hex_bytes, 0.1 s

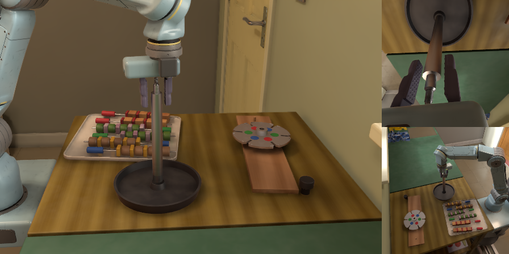R -47 296 772, 1 100 0, 96 -1 26, 35. Base. Camera 510, 1 42 91, 100 -2 0

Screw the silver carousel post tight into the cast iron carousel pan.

8287FF8027FE80456C82D800800800
